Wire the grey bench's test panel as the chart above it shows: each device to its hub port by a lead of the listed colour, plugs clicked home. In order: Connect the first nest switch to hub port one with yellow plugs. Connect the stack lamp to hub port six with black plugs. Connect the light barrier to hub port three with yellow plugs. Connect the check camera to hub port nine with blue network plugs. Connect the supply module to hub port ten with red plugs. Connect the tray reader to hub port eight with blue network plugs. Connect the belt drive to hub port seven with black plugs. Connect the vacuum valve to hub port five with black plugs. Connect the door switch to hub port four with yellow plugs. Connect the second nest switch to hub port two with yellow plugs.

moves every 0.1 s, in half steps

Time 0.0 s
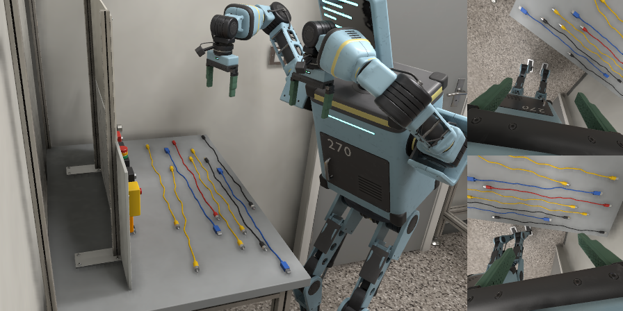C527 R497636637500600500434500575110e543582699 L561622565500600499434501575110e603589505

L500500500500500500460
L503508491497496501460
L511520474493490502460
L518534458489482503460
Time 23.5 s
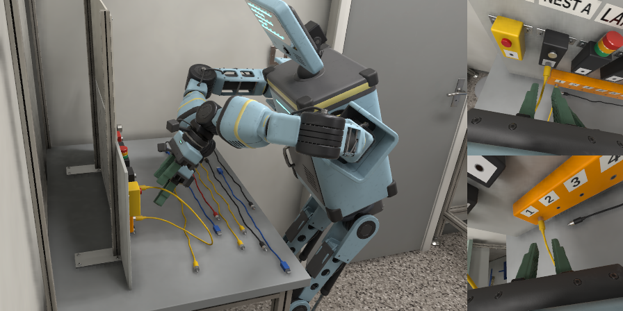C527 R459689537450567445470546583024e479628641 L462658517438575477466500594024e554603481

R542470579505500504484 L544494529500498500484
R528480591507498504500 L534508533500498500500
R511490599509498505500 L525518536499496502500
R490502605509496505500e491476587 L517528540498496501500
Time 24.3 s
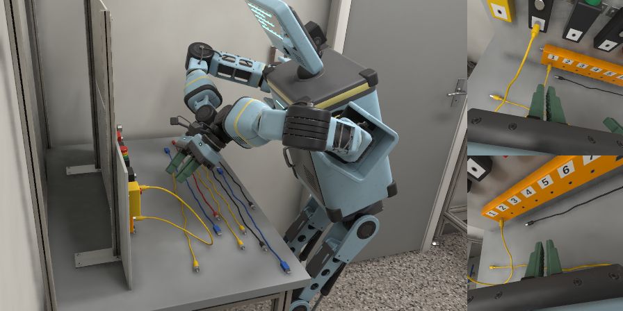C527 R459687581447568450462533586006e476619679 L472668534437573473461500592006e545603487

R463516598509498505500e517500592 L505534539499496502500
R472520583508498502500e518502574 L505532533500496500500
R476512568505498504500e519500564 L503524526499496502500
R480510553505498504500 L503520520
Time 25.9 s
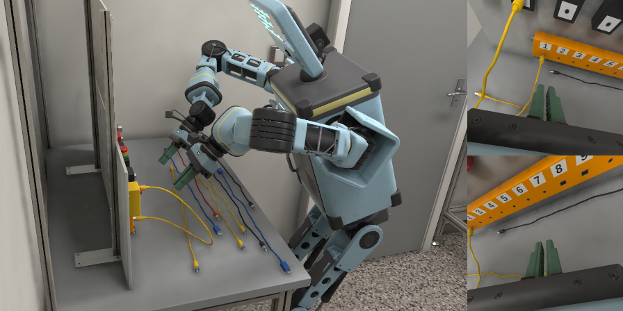C527 R451692602442569457465526590006e489621697 L469676539435572475464500593006e528605487

B503516486
B501508493
hold
hold
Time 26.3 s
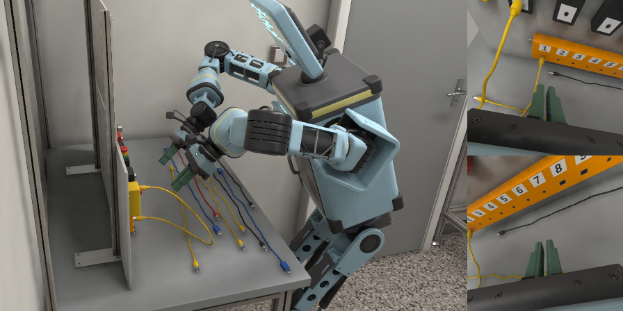C527 R451692602441569458467526591006e492621695 L468676538435572477466500594006e525605484

hold
hold
hold
R495502515502500500500e507510516 L499506504
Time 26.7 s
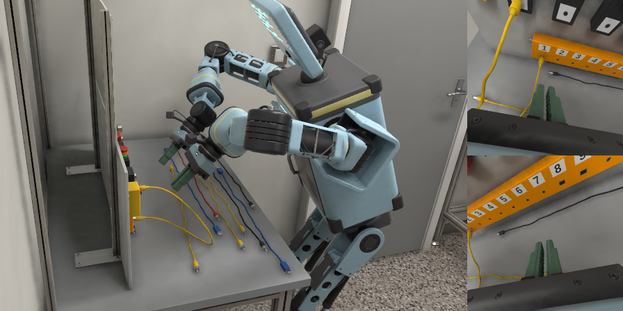C527 R451692603441569458466526591006e492621695 L468676538435572477466500594006e525605484

R487506534504500503500e515524536 L498512512
R481510547504500503500 L499518518500500502500
R479510557504500503500 L498522520
R475512566505500505500e534520554 L498528522
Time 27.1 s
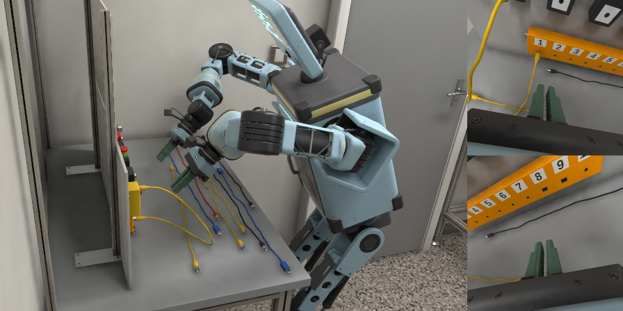C527 R447694614439569461466522591006e496624704 L468680542434571476466500594006e522608487

R471514576507500505500e540524557 L497530526500500502500
R467516583507502503500e541524551 L497534528
R467516587507502505500e545522552 L497534528500500502500
R469518586507500505500 L497534528498500502500
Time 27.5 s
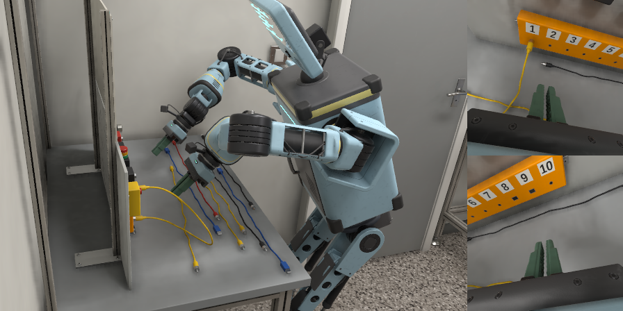C527 R440698633436569465466516593006e505630715 L467688548433570476466500594006e516612494

R470514582507500505500 L497530528497500504500
R469512577507500505500e538518534 L497528526
R469516577507502503500e537518532 L497532524500500502500
R468516579507502503500e528506522 L495532526
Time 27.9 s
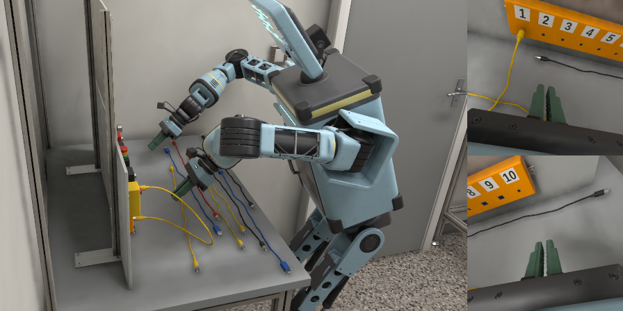C527 R434700648434569469466510593006e514633723 L466694553432569475466500594006e512618501

R469512575507500505500e527504519 L495530526500500502500
R466516569507500505500e520512514 L490530520
R462518560505502505500 L485530515500500502500
R457518545506502503500 L474530509
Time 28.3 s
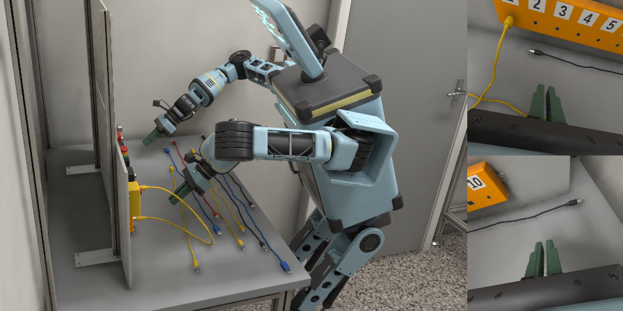C527 R426704665431567473466504594006e518635725 L463701558431568475466500594006e508623507

R449520531 L463530501
R442518515504500503500 L453526493
R438520502 L443524487500502502500
R433518487 L434520481
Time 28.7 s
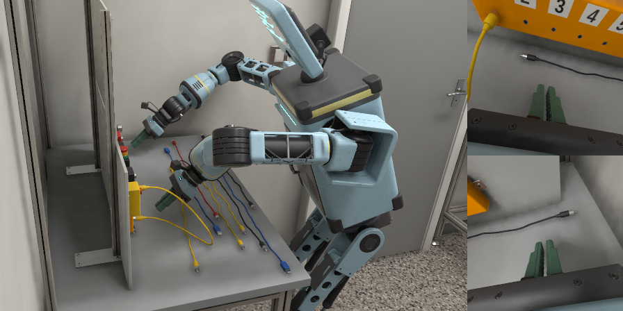C527 R413709667431567474466501594006e510635720 L452707556430567475466500594006e507628508

R429516478502502500500 L427518476
R429512476 L428514474
R435510477 L436512475
R445506481 L445506481
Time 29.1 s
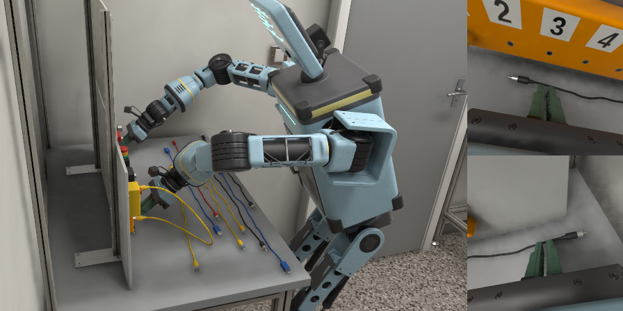C527 R398712662430567475466500594006e498636707 L437710551430567475466501594006e507631509

R454502485e472508458 L454504485
R465500489e481514472 L466502487
R475504491e486510477 L475500491
R487500495e491504486 L487500495
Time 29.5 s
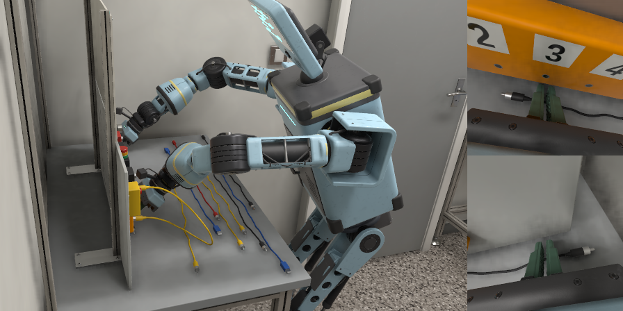C527 R391712659430567475466500594006e492637699 L430710548430567475466501594006e507633509

Re498504498 L494498499502500502500
hold
R500502502
hold
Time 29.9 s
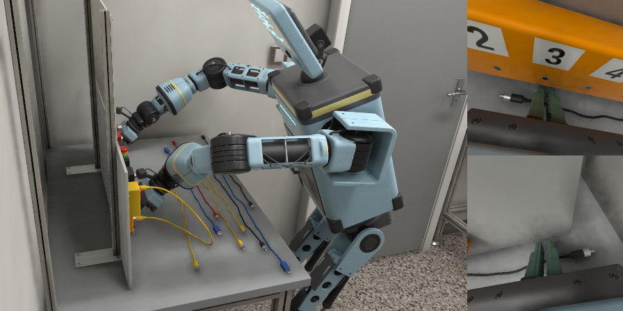C527 R391712659430567475466500594006e492638699 L430710548430567475466500594006e507633509

R500502500 L500502500
R500510500502498500500 L502508502
R500518502 L502516502498500498500
R500518502 L500518502
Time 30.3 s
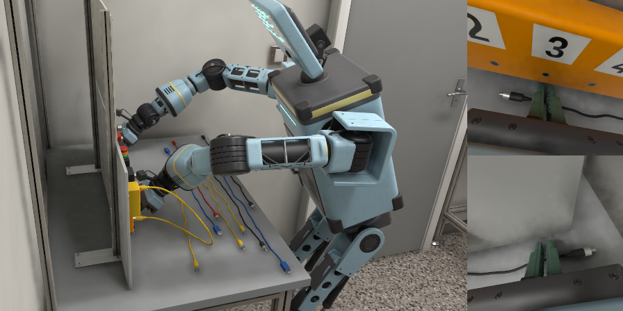C527 R391715660430567475466499594006e492639698 L430713549430567475466501594006e507634510

R500512500 L500514502
R500508498 L500508500
hold
R500500500
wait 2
R500502500 L500502500
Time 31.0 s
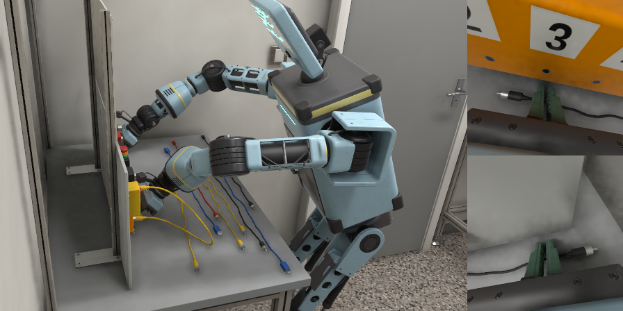C527 R391716660430567475466499594006e492640698 L430714549431567475466501594006e506636511

hold
R500502500 L500504500
R500502500
R500504500
R502506500 L504502501
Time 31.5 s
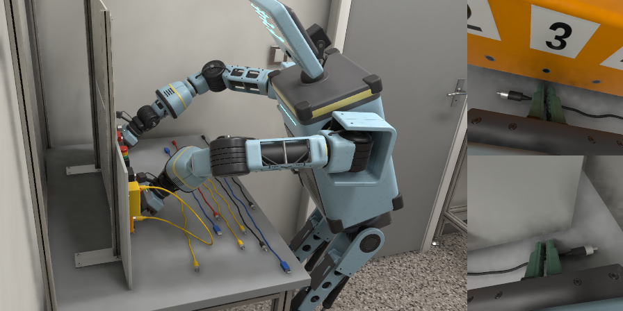C527 R391716660430567475466500594006e492640698 L430714549430567474466501594006e506636511

R515506505500500500500 L517502505
R532504512 L532502512
R542504516 L542502516
R544506517 L546502517
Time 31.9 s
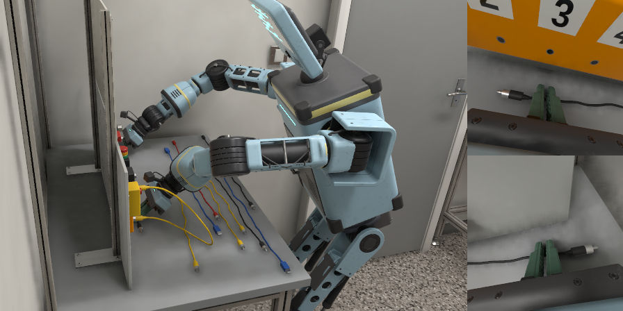C527 R397716662430566475466499594006e495641704 L436714551430566474466501594006e507635510

R544506517 L542502516
R544504515 L540502516
R542506514 L542502514
R542506514 L540502514
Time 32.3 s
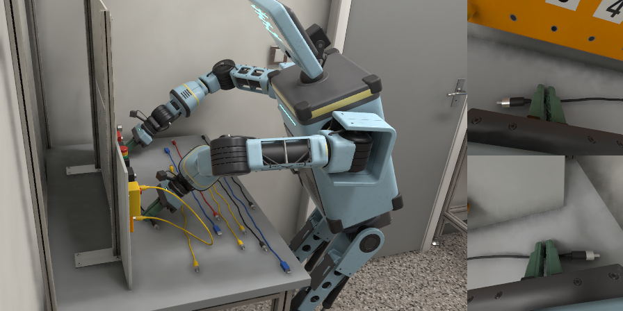C527 R405716665430566475466499594006e502642712 L445714554430567475466500594006e507634509

R526506511 L525502509
hold
R506506503
hold
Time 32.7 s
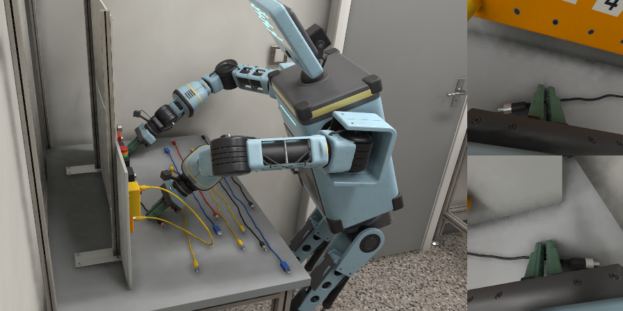C527 R407716665430566474466500594006e504643714 L447714555430567475466500594006e507634509

hold
hold
hold
hold
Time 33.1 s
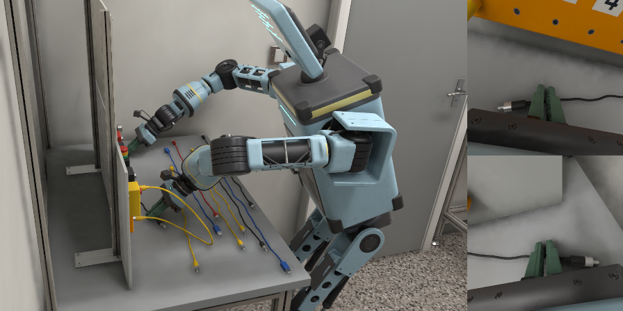C527 R407716665430566474466500594006e505643714 L447714555430567475466500594006e507634509

hold
R502494500 L500492500
R502484500 L500480500
R500470500500502500500 L498470500500496500500
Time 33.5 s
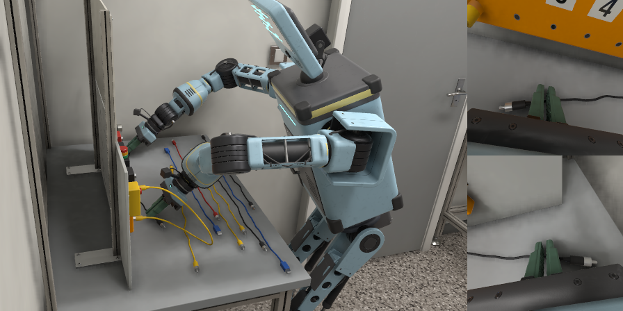C527 R407714666430567475466500594006e505642715 L447711555430567474466500594006e507633509

R500468502500506500500 L498468498500494500500
R497468504500510498500 L500470498502490500500
R497468506498514498500 L501468496502486500500
R499472506498520498500 L501472494500480498500
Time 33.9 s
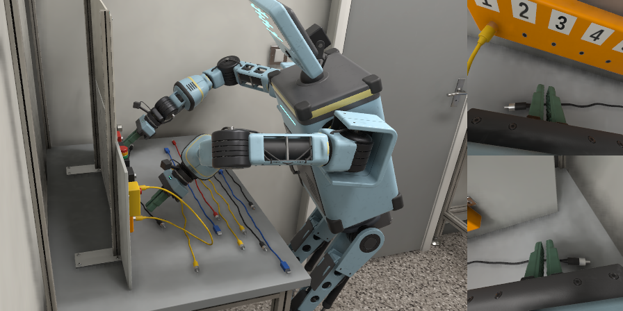C527 R407707667429567481475500597006e506639716 L447705554433567469458500591006e507629509

R500476508498524498516 L503478493500476498516
R500486510498528498500 L505486493502472498500
R498492512498532498500 L505492493502468498500
R498498512498534498500 L506498491502468498500
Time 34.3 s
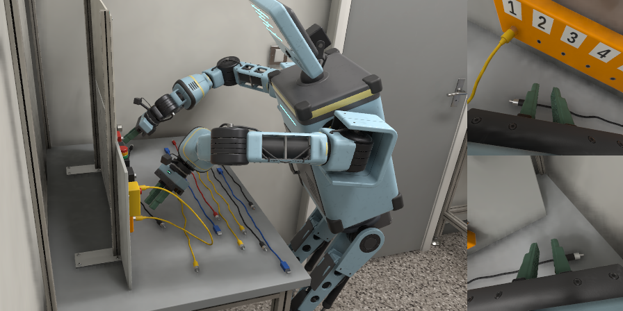C527 R407704669427568496497502600022e505639715 L448702552442569456439499579022e506629513

R498498512499534496500 L506500491502466498500
R500498512501534496500 L505498493502466498500
R500498512498534498500 L507498493502466498500
R500500512498534498500 L507500493504466499500
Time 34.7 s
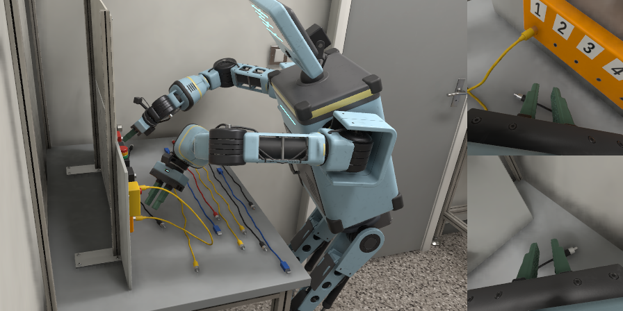C527 R407703672430570514523503597022e502640712 L450701551456571444420498560022e505631518

R500500510499534496500 L507500493502466498500
R500500510499534496500e477494473 L507498493502466498500
R502500513499534496500 L507498493502466498500
R502496513499536496500 L507500493502466498500
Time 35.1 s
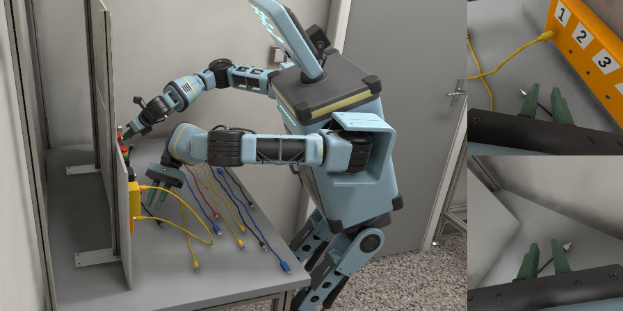C527 R407703674437572529544503590022e497640706 L451701549470572437409498540022e504634522

R502498511498536498500 L507498495502466498500
R502500511498534498500 L507498493502466498500
R502500511499534496500 L507500493504466499500e498502522
R502498511499534496500 L509500496504466499500e499490524
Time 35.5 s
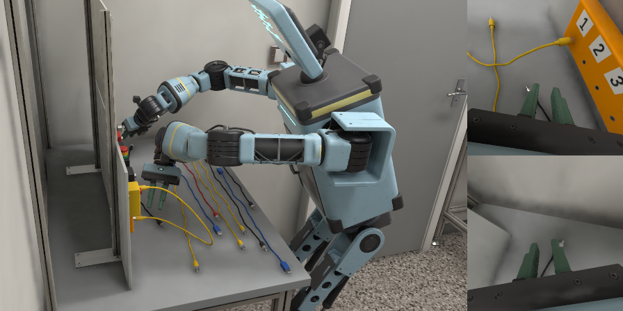C527 R407703677450574545569502572022e493640700 L453701548491574434401498512022e504636526

R502498509501534496500 L507498497502466498500e499496526
R504500509499534496500 L507500495503466496500
R502500509498534498500 L509502498503468496500e500502522
R502500509498532498500 L507502497502470498500e502500521
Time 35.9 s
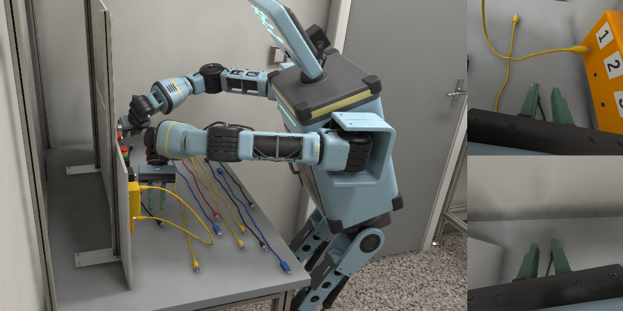C527 R408702679465576556586501552022e489641692 L455701547509576435401500486022e503636532

R503506507498528498500 L506504499502472500500
R503508507500524498500 L504506499502476498500
R504510503500520498500 L504508499502482498500
R502506502500514498500 L502506498500486500500
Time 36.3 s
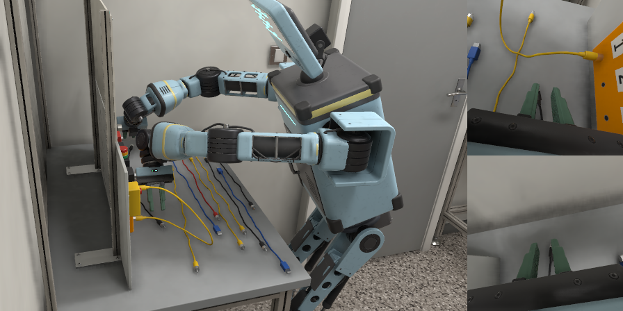C527 R409704680476576560593500537022e486643686 L456702547519576438404501471022e504639535

R500506502498510498500 L502508500500490500500
R500506500 L502506500500494500500
hold
hold
hold
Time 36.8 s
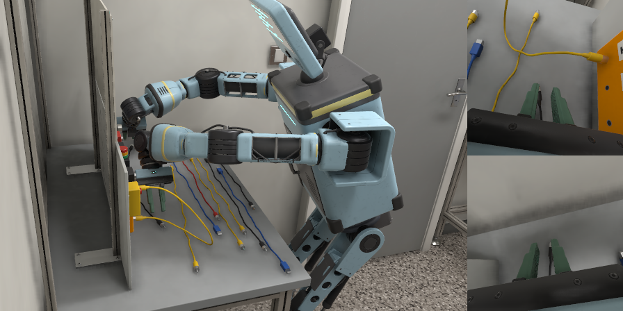C527 R409705680479577561594499533022e485643683 L456703547522576439406501466022e504640536

R502508500502512502500 L502508502500488500500
R504516501502524502500 L506516503500474500500
R507522497500528500500 L506522503500470500500
R504520499500526500500 L504522503500470500500
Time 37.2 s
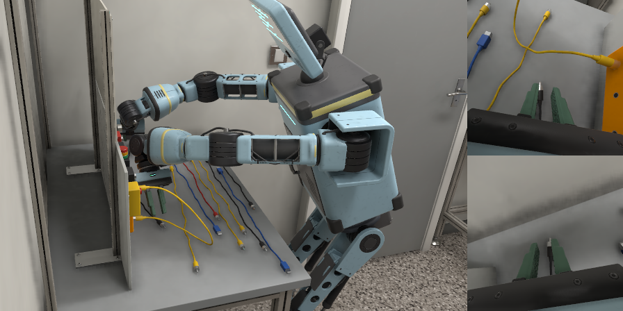C527 R410708680488576563598500519022e484646678 L457706547531576444412501452022e505644541

R504530499500524500500 L506530503500472500500
R504538499500522500500 L506530503500480502500
R502526498500514502500 L502518502
L498504500500498500500
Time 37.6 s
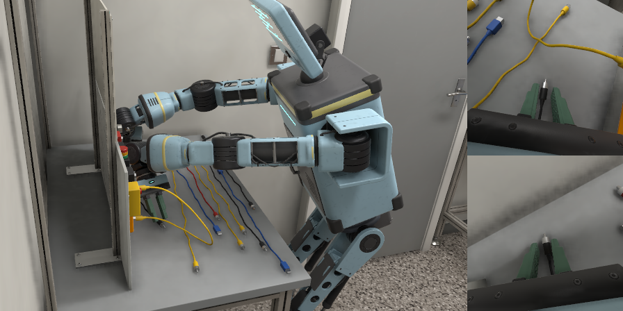C527 R410714680497576565600500504022e483651668 L458711548539577449420500440022e507650549

hold
hold
R500500500 L500500498
R504500499 L502500498 B501499501
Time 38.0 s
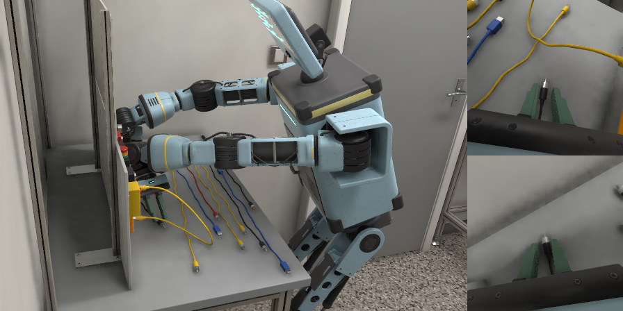C527 R411714680497576564600501504022e483651668 L458711548539577449420500439022e507651550

R509500498 L505500497 B502497501
R512500500500502500500 L509500498500502500500 B504495502
R516500501 L511500496 B506493503
R519500496500502498500 L511500494 B507491504
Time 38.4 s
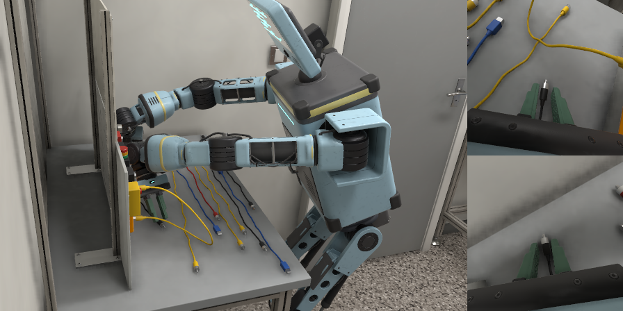C527 R411714680497576565600501504022e481650673 L458711548539577449420500440022e504648543

R526502495 L514500493500502500500 B508490505
R527502495500502500500 L518500493 B508489506
R529500498 L520500492500502500500 B509489506
R529500496500504500500 L518500492 B509489505
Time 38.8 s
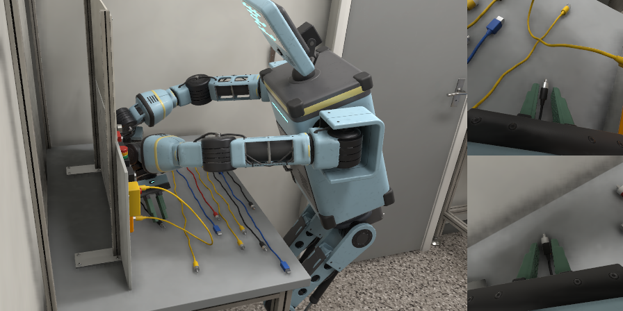C527 R411714680497576565600501504022e476649682 L458711548538577449420500440022e499646537

R528500496 L516500491500502498500 B509489505
R528502496 L518500492 B509489505
R526500496498502498500 L518498494500502500500 B508490505
R521500497 L514498493 B507491505
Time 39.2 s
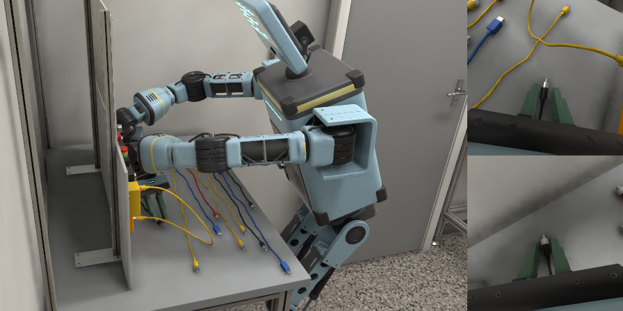C527 R411714680497576565600500504022e472649689 L458711548539577449420500440022e496645533

R519500496500502500500 L512500493 B506493504
R515500499 L507500496 B505494503
R509500498 L505500497
R504500499 L502500499500502500500 B501498501
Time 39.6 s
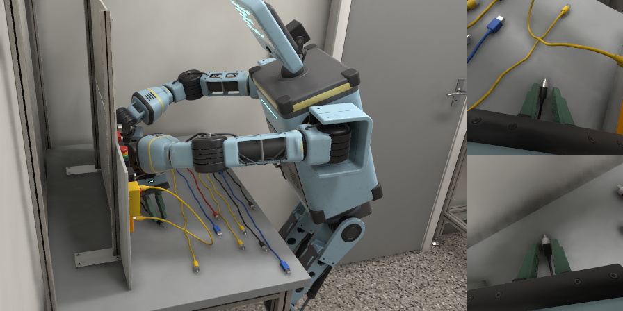C527 R410714680497576564600500504022e469649692 L458711548539577449421500439022e494644532

hold
hold
hold
R500504498 L500506500500498500500
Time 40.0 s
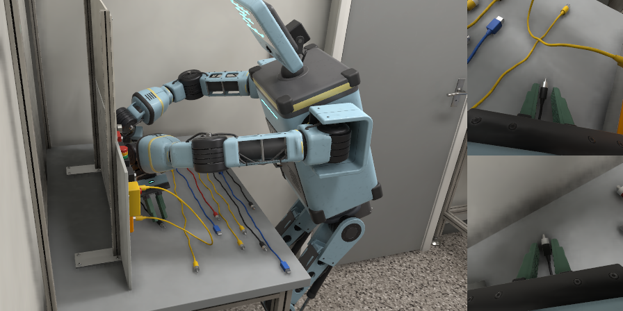C527 R411714680497576564600500504022e469649692 L458711548539577449420500440022e494644532

R500506498 L502510499500494500500e499500506
R499508498 L502514499e498498508
R499508498 L500512500500498500500e498498508
R500508498 L500512500
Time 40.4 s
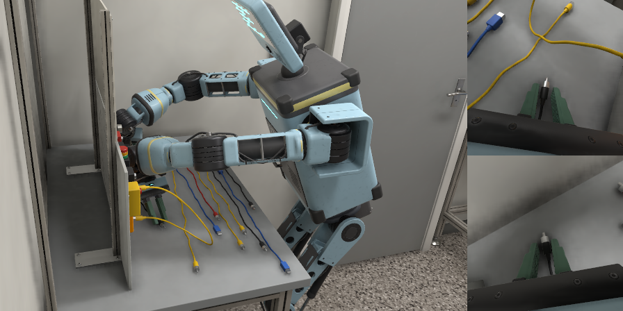C527 R411716680497576564600500504022e469650691 L458714548540576450422500437022e494644533

R500504500 L498508500
L500504500
hold
R500502500499500498478 L500502500500500500478
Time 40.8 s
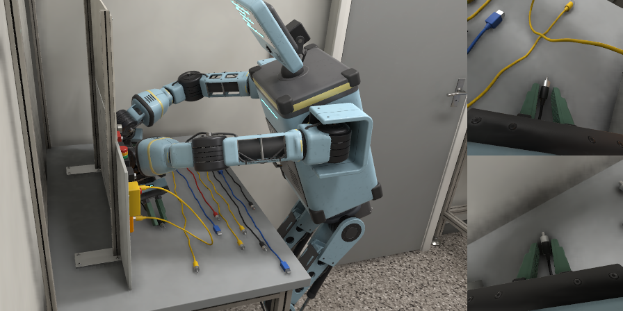C527 R411716680497576564600501504022e469650691 L458714548540576450422500437022e494644534

hold
R500500500500500500500
hold
hold
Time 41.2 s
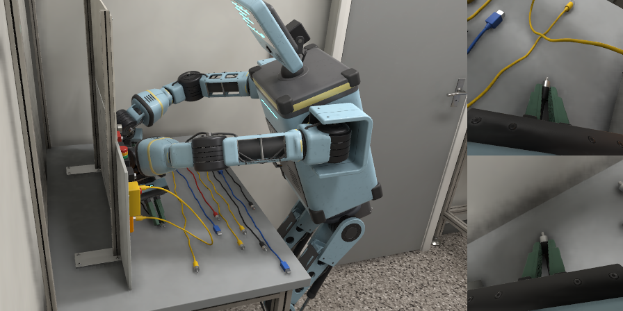C527 R411716680498577564600500504012e469650691 L458714548540576450422500437012e494645534

hold
R502490500 L502490500
R504478499 L503478503e499476494
R511468499500498500500 L509468504e498462493
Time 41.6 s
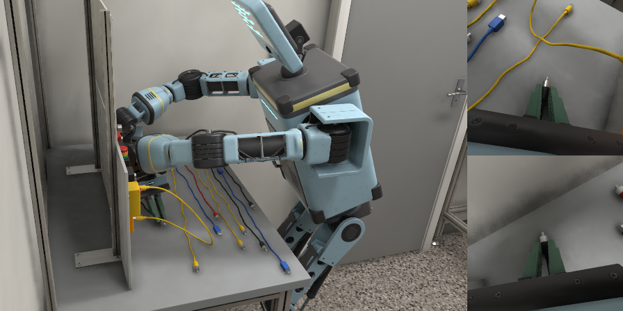C527 R411713679497577564600500504012e469649692 L459711548540577450422500438012e494642533

R519466498500496500500 L517466508500502500500e501462488
R532462497500494500500 L524460510500506500500e502458484
R540458495500492500500e510470535 L532456514500508498500e503446486
R548456491500490500500e510456535 L539454516500512498500e503444486
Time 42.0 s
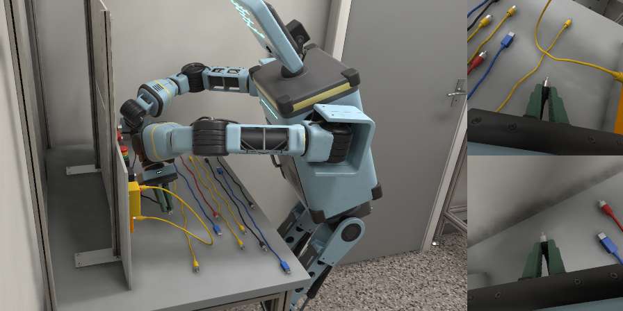C527 R418704678493577564599501510012e471644699 L465703551537577448419500442012e494632530

R554456489500484500500e510446533 L543452517500516500500e506448485
R558454483500478500500e513442530 L543452517500522500500e507438496
R558454475500472498500e513440524 L541452516498528500500e512432503
R554458466502468499500e509446513 L534454511498534500500
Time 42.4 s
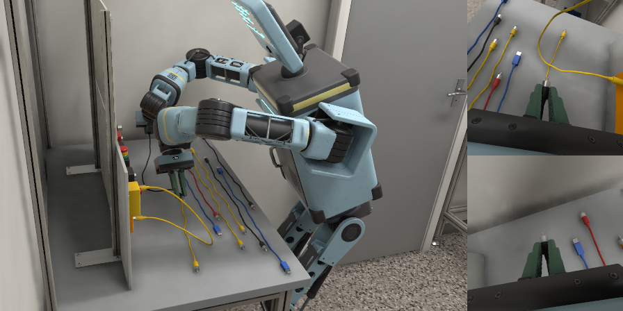C527 R431694674481576562596501529012e474631706 L474692555526576441409499459012e496618528

R548460454502462500500e506448501 L524452504500538500500
R542460438500458500500e502448492 L514450495500544498500
R536462429500454500500e497460481 L505448489498548500500e514464475
R534470420502450500500e491472471 L500452484498550500500
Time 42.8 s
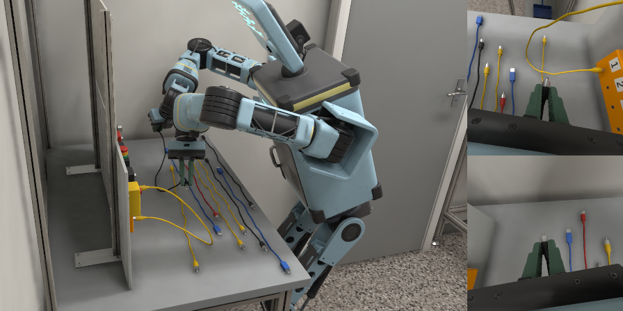C527 R439686660461576552581501559012e474621705 L476681553505576435400499492012e499609525

R532474411502450500500 L495454480498550500500
R532478405502450500500 L491456477500552500500
R530482402500448500500 L489458477500552502500
R530484402500448500500 L489460477500552502500
